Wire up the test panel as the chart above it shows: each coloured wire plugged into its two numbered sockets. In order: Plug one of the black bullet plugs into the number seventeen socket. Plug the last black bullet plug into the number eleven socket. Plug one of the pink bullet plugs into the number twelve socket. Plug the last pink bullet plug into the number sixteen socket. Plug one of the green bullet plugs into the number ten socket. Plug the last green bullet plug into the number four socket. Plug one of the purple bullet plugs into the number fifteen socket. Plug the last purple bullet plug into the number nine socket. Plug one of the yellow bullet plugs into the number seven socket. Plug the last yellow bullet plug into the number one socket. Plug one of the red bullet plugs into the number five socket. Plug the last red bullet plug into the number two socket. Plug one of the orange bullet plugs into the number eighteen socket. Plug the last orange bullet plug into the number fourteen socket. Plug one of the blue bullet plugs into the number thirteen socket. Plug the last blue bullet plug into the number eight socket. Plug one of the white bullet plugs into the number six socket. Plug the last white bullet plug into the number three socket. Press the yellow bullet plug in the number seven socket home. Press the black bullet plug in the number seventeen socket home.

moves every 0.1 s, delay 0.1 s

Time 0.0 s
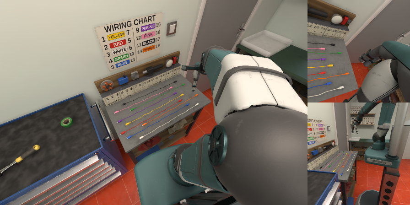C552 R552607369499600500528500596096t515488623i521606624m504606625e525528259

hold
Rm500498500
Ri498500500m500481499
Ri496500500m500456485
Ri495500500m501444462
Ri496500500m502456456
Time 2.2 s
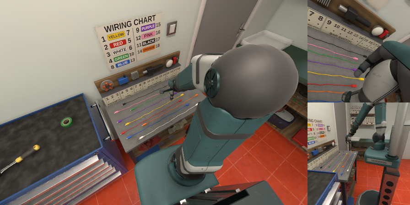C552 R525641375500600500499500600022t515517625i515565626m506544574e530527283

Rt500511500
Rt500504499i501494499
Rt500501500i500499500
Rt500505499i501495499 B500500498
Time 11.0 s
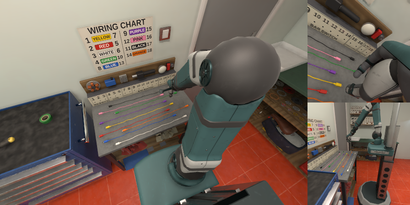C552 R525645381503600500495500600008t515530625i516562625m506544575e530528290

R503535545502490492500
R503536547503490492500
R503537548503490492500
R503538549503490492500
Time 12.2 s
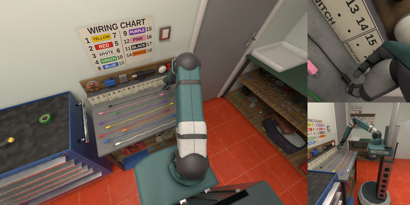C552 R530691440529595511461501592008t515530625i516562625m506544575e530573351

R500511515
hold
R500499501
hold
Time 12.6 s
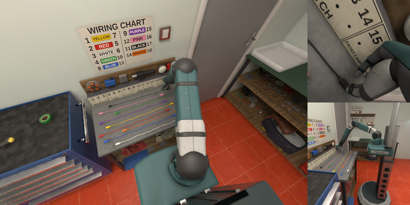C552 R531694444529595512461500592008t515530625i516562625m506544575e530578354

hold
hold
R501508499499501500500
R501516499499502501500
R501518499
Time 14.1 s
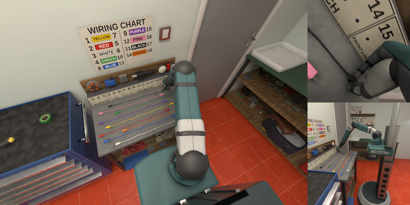C552 R531700444528595511463500593003t514535625i515560626m506544575e530582355

Rt501507498i501493498m500500499
R500501500t502514495i503486495m500500497
Rt502519492i503482492
R500499499t502518493i503483493m500500497
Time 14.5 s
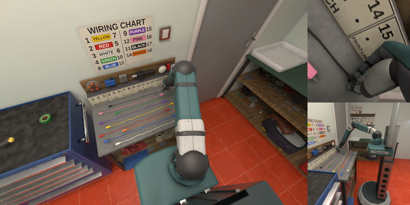C552 R531700444528595512463500593000t515536625i516559626m506544574e530582355

R500493499t502518493i503482493m500500497
R500484500t502513496i502487496m500500497
R501474500499497497500t501508498i501492498m500500497
R501468500497492493500m500500497
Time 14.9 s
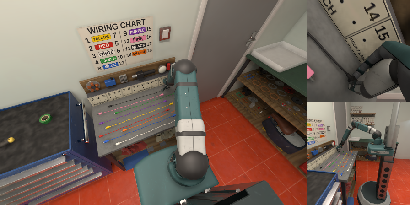C552 R531697444528595511463500593000t515537624i517558625m506544570e530580354

R503473500494483487500t501510497i501490497m500500497
R505483499491475481500t502510497m500500497
R506491499490470478500t502509497i501491497m500500497
R507495499490468479500m500500497
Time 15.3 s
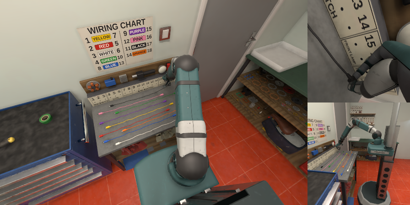C552 R533686444542590512444515581000t514536624i516558626m506544566e530573352

R508497498490467480500
R508499498490467481500m500501498
R509500498490466482500
R509501499490466483500
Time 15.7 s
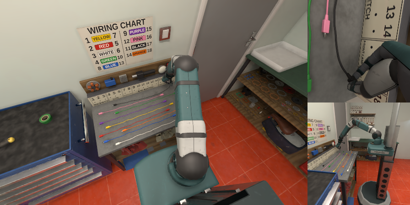C552 R536684444558577525422544544000t515536624i516558626m507545564e529574352

R510501500490465485500
R509503501490465486500t501510497
R506508506491468489500t501512496i502489496
R503514512492473491500t501514496i502487495
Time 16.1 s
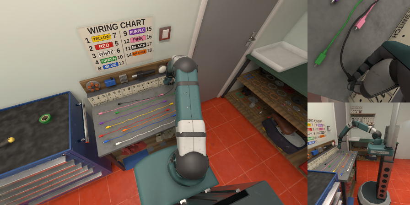C552 R540685445556569546426567491001t515536624i516558626m507545563e530579354

R499518516495484495500t502516495i503485494
R495518516499493498500t502517494i503484494
R495511511t502519493i503482493
R498504504t502516494i502485494
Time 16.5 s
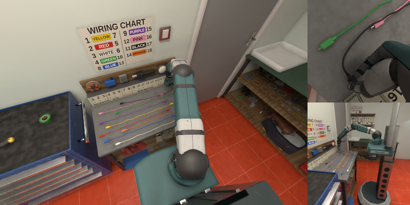C552 R539691450550568553434570473000t515537624i516558625m507545563e530589357

Rt502514495i502486495
Rt501508497i501492497
R499500500499501500500
R496497504496503501500
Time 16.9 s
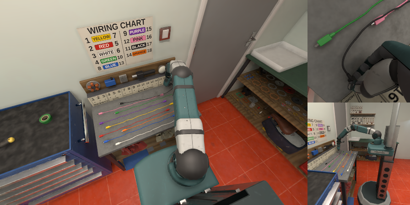C552 R539692452550568554434570473000t515537624i516558625m507545563e530591358

R492495508494504501500
R492496509496503501500
R495498508
R498499506
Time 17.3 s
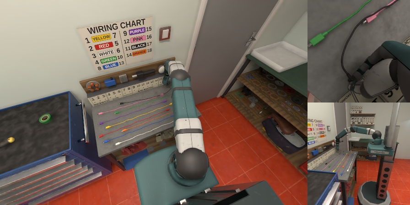C552 R536691454551572547432567471001t515536624i516558625m507545563e529597359

R498500505
R498500504
R499500504501499500500
R500500501505496499500
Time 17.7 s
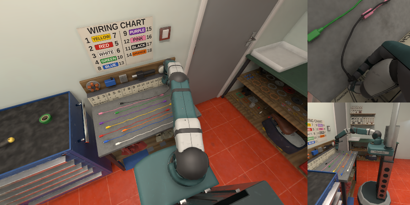C552 R535691456551572547432567472001t515536624i516558625m507545563e528601360

R501501500510492498500t501510497i501490497
R501500498513490497500t501509498i501491498
R500501498513489496500
R500502498513488496500t501510497i502489496
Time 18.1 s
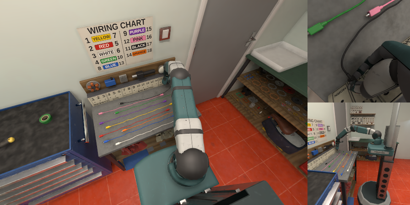C552 R535691457548564560436572473001t515536624i516559625m507545563e528592359

R500502499513488495500t501512496i502487495
R500502499513488494500t501514495i502486494
R500502499513487493500t501516494i502485494
R501502499513487492500t502518493i503483493
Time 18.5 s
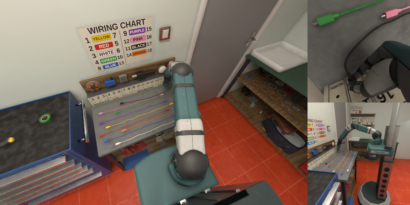C552 R535691456539546580447582478000t515536624i516558625m507545563e528584356

R501502499512487491500t501519493i503482493
R500501499507492494500
hold
hold
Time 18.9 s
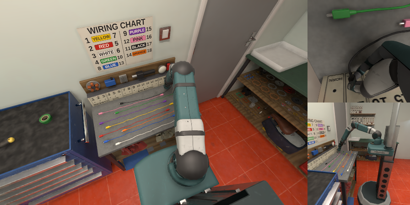C552 R535692456530532590459589483000t515537624i516558625m507545563e529583356

hold
R499499502t503526489i505474488
R498499504t504530486i506470485
R498498504t503531485i506470484
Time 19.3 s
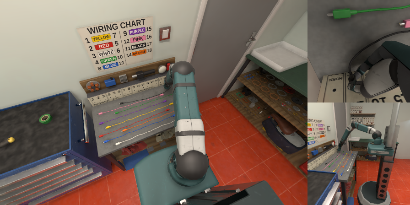C552 R535691456530531590459589483000t515537624i516558625m507545563e529583356

R498498505
R497497508
R496497510
R495497513
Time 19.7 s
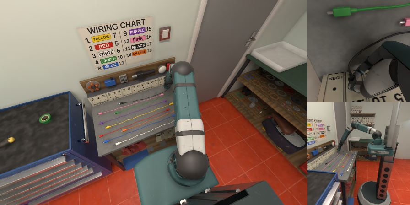C552 R535691457530532590459589482000t515538624i517558625m507545563e529583356

R494498515501500501500
hold
R498498507
hold
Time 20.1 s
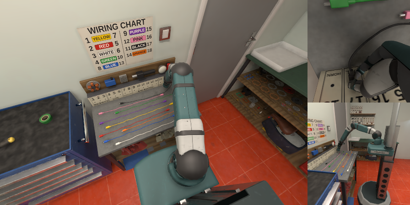C552 R534691460530532590458589482000t516539624i516559625m507545563e528585357

hold
R499499503t501515494i502483494
R500500501500500500500t500501500i500499500
R500500500t500498500i500502500
R500499498t500496500i500504500
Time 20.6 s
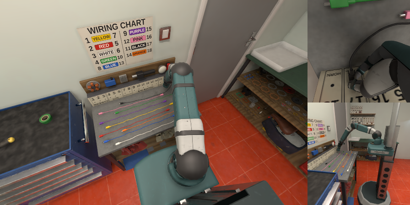C552 R534691459530532590458589483000t516538624i516560626m507545563e528585356

R498493489
R494486479500501502500t500497500
R482484473500509510500
R470488473499518519500t500497500i500499500m500499503
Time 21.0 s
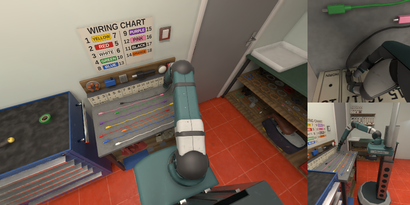C552 R533688455530532590457589483005t516535624i516564626m507545563e528580354

R462492476498525525500
R459494479497528528500t500497501m500499508
R459496480497529529500m500500504
R459496482496529529500m500500503
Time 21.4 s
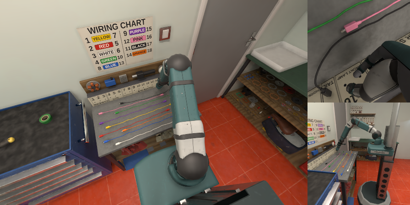C552 R519684444545546577428570501007t515532624i516563626m507544566e521571350

R459496483495529529500i499500500m500500502
R459496484495529528500
R460497484494529528500m500500502
R461497484494530528500m500500502
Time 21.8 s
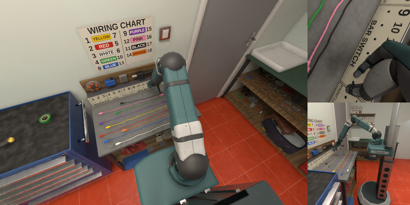C552 R503684436549569553413537532008t515530625i515563626m507544570e515567346

R462498484493530529500m500500502
R461499483493530528500m500500502
R460500482492529528500m499500502
R459501481491529528500
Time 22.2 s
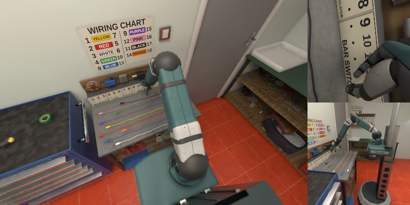C552 R487684429533590527425508566008t515530625i515563626m507544572e509565344

R456502480491529529500
R454504479490528529500m500500501
R451508476489526527500
R448511475489523526500
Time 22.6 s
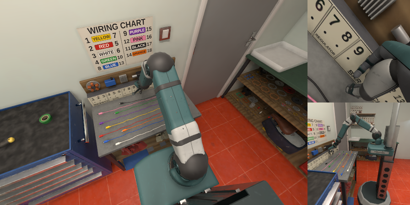C552 R468685420501600507458494591008t515530625i515563626m506544574e503565341

R448515475490518521500
R451517476492511516500
R459516480495505510500
R469513485498500505500
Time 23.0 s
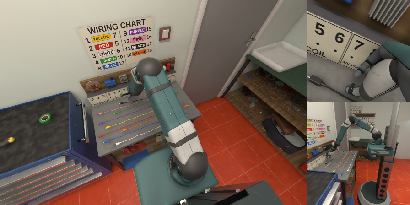C552 R446691410471596497485499599008t515530625i515563626m506544574e494569340

R483508491499499502500
hold
hold
hold
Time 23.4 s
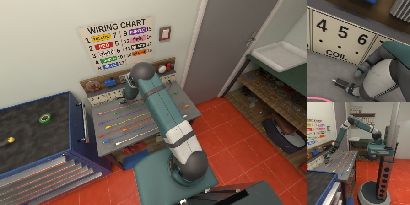C552 R438694406467594495485500599008t515530625i515563626m506544574e489573339

R498491499501499500500
R496484499501498499500
R493492497501496497500
R491508496500494496500
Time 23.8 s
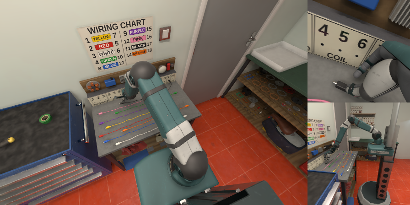C552 R437690406468595495483499599008t515530625i515563626m506544574e489570338

R494519498
R499522499
R502518500
R502513500
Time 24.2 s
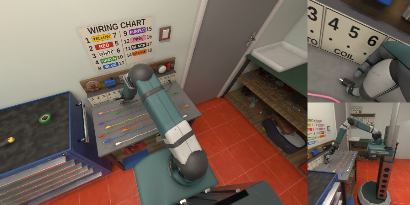C552 R435698404471596494479500598008t515530625i515563626m506544574e487576340

R501508500
hold
Rt499500500
hold
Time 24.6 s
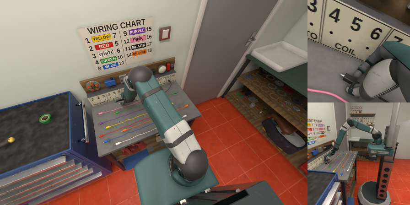C552 R435700405471595494479500598008t516531625i515563626m506544574e487577341

Rt499506500i501494500
R500501500
R500500500i501493500
Rt500507499i501493499
Rt500506498i501494498
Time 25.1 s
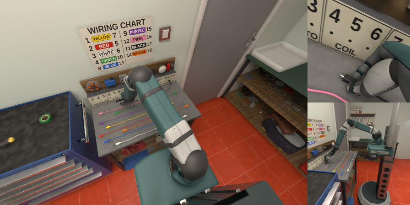C552 R435700405471596494479500598002t515534625i516558626m506544574e487577340

Rt501513495i502488495m500500497
Rt502518493i503484493
Rt501512496i502490496m500500497
R500498500t501509497i501492497m500500497
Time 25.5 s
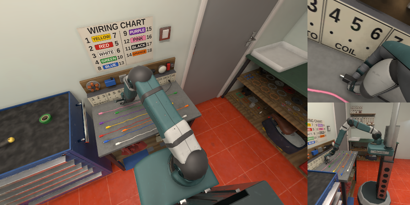C552 R435700404471596494479500598000t516536624i517557626m506544572e487577340

R500491500m500500497
R502483501500501500500m500500497
R508473502498505502500t501508498i501491497m500500497
R515467505494510504500
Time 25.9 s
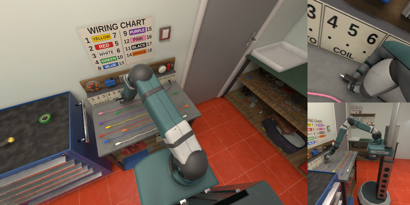C552 R436695405471595494480500598000t516535624i516558625m506544569e488574339

R530471510488521507500t501509498i502490497m500500497
R543481514484530510500t501510497m500500497
R550491515482535511500t501509497i501491497
R551495515483536511500t501511496i501489496m500500497
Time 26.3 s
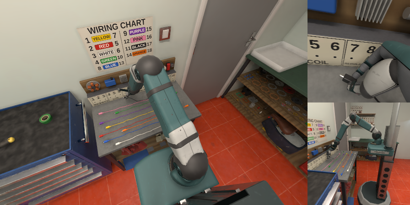C552 R449685409457590490512517598000t516535625i517557626m506544565e495565338

R552498514484537511500t501512496i501487495m500501498
R552499514484538510500t501514496i502486495
R552501515485538510500t502516495i503484494
R550503516486538509500t502518494i503483493
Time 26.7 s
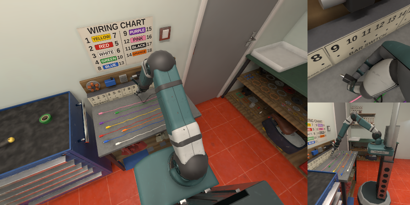C552 R468683414439579498555543572001t515535624i516557625m506545563e505562340

R544508519487535508500t502519493i503482492
R534514522490529506500
R517518524494518504500i503482493
R503519520
